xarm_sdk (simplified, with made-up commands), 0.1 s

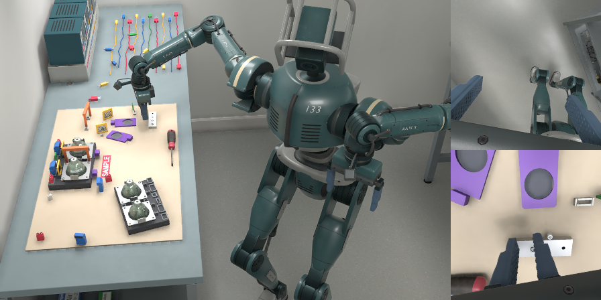R 134 -635 54, 0 1 -100, -60 -80 0, 20. L 365 316 323, 0 0 -100, 0 -100 0, 110. Base. Camera 1443 740 1339, -63 -48 -61, -60 80 -1
right.set_servo_cartesian([134.2, -635.3, 54.5, -179.8, 0.3, -37.0])
right.set_gripper_position(158)
left.set_servo_cartesian([365.5, 316.0, 323.3, 180.0, 0.0, 0.1])
left.set_gripper_position(850)
base.move(0.0, 0.0, 0.0)

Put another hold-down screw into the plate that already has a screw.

right.set_servo_cartesian([111.9, -654.7, 42.5, -179.8, 0.3, -46.0])
left.set_servo_cartesian([365.5, 315.9, 323.6, 180.0, 0.0, 0.1])
base.move(0.0, -0.1, 0.0)
